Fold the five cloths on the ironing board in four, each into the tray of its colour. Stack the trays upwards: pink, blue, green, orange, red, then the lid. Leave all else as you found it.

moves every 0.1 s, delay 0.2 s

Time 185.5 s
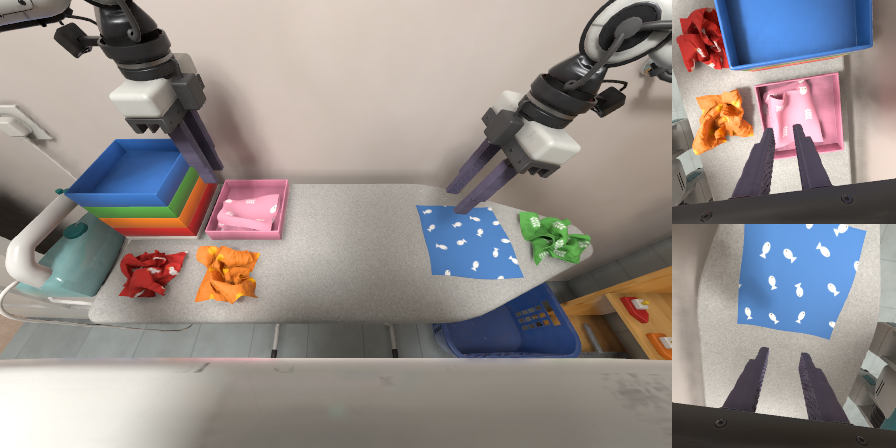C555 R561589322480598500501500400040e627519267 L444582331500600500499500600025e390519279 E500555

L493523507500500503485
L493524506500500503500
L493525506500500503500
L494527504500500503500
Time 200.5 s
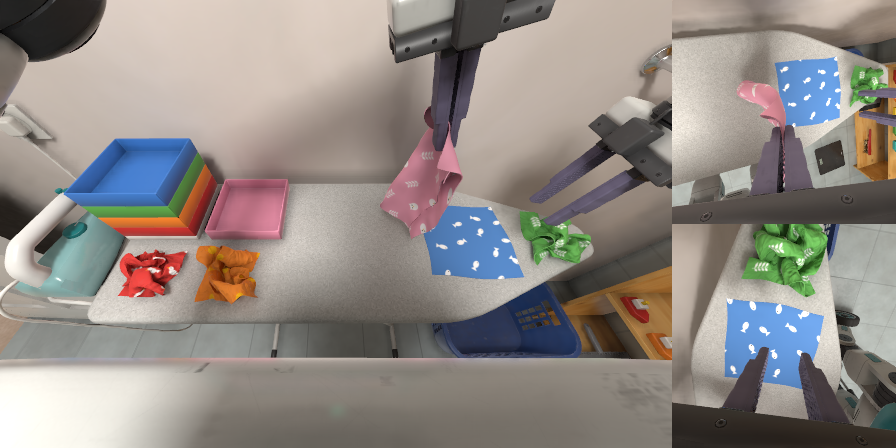C555 R599588314479598500501500400040e639531244 L542556319526597500597474500004e455508296 E500555

hold
hold
hold
hold
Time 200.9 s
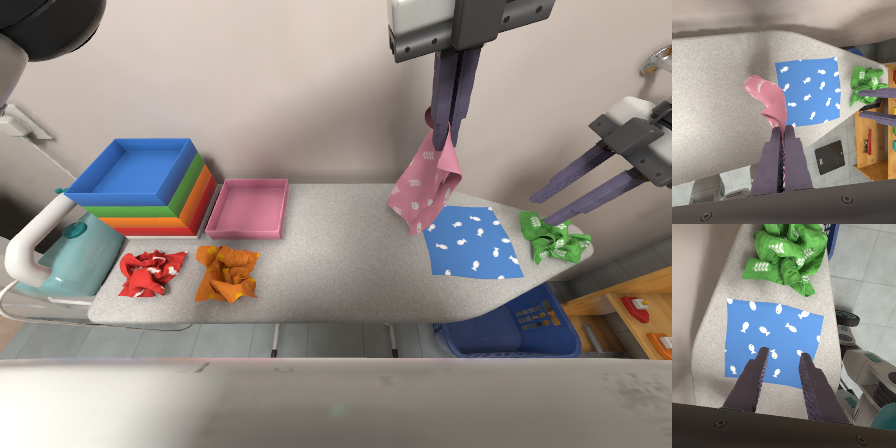C555 R599588314479598500501500400040e639531244 L542556319526597500597474500004e455508296 E500555

L496507500
L491514500
L489517500
L488517499
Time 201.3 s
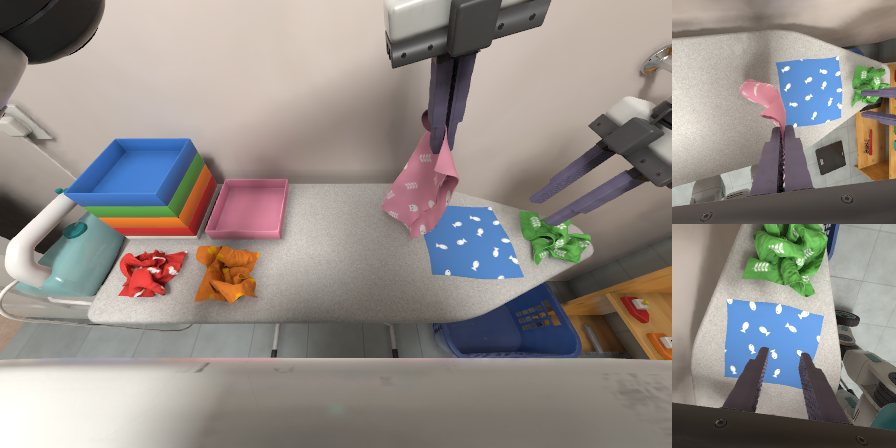C555 R599588314479598500501500400040e639531244 L539559319526597500597474500004e452510297 E500555

L487518500
L485518500
L484518500
L484518500
